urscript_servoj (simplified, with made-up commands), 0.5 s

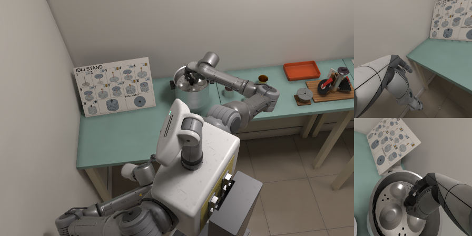R joints -18 60 12 105 52 -55 16, 455 -660 179, 0 0 -100, 98 -19 0, 28, tips 15 28 134, 27 74 135, 4 71 136, -11 46 60. L joints 51 24 -102 128 4 -103 136, 398 -43 145, 6 -25 -97, -97 -22 0, 61, tips 10 1 134, 16 -103 136, 7 -47 80, -11 -44 71. Torso joints 940. Base. Camera -208 413 1564, 35 -47 -81, -84 -54 -5
right: servoj([-0.3062, 1.0406, 0.2093, 1.8321, 0.8996, -0.9582, 0.2751])
right: rq_move(187)
right: set_thumb([0.015, 0.028, 0.134])
right: set_index([0.027, 0.074, 0.135])
right: set_middle([0.004, 0.071, 0.136])
right: set_ring([-0.011, 0.046, 0.060])
left: servoj([0.8884, 0.4171, -1.7881, 2.2338, 0.0641, -1.7917, 2.3692])
left: rq_move(106)
left: set_thumb([0.010, 0.001, 0.134])
left: set_index([0.016, -0.103, 0.136])
left: set_middle([0.007, -0.047, 0.080])
left: set_ring([-0.011, -0.044, 0.071])
set_torso([0.940])
set_base([0.000, 0.000, 0.0000])

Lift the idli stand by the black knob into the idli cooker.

right: servoj([-0.3272, 1.0711, 0.2479, 1.8753, 0.9262, -0.9926, 0.2987])
right: rq_move(131)
right: set_thumb([0.014, 0.017, 0.134])
right: set_index([0.025, 0.086, 0.136])
right: set_middle([0.007, 0.085, 0.135])
right: set_ring([-0.011, 0.045, 0.066])
left: servoj([0.8887, 0.4160, -1.7875, 2.2332, 0.0651, -1.7921, 2.3689])
left: set_thumb([0.010, 0.002, 0.134])
left: set_index([0.016, -0.104, 0.136])
left: set_middle([0.007, -0.047, 0.081])
left: set_ring([-0.011, -0.044, 0.072])
set_base([0.000, 0.000, -0.0003])
